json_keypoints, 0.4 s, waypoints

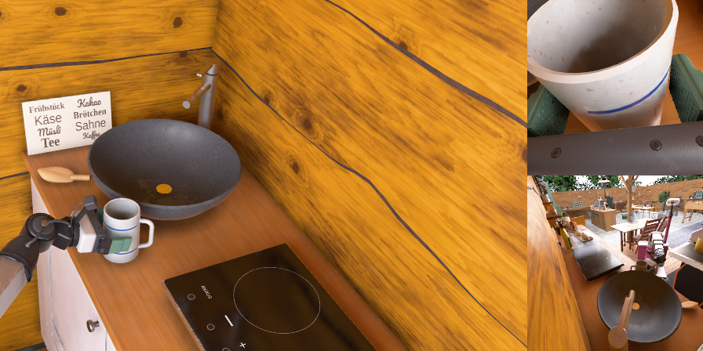R 808 -177 74, 66 -72 -22, -74 -67 0, 94. Camera -234 -610 1089, 81 9 -58, 23 -96 17
{"arm": {"points": [729.6, -90.5, 100.9, 850.5, -138.7, 74.6, 766.3, -215.4, 74.4]}}

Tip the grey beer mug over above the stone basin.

{"arm": {"points": [685.5, -41.7, 126.2, 806.4, -89.9, 99.8, 722.1, -166.6, 99.6]}}
